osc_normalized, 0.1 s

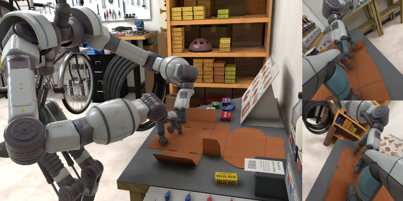R 600 -26 15, 3 18 -98, 17 97 18, 25, tips 24 26 133, 25 88 135, 9 55 93. L 622 99 21, 0 0 -100, -16 99 0, 66, tips 21 1 153, 21 -116 155, 9 -55 82. Base. Camera 993 -1142 591, -36 87 -32, 93 37 -6

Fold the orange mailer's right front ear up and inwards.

[0.005, -0.036, 0.054, 0.000, 0.000, 0.000, 0.68, 0.000, 0.021, -0.003, 0.006, -0.025, 0.000, 0.000, 0.000, 0.000, 0.000, 0.000, 0.000, 0.000, 0.000, 0.000, -0.10, 0.007, 0.006, -0.001, 0.000, 0.000, 0.000, 0.000, 0.006, 0.010, 0.000, 0.000, 0.000]
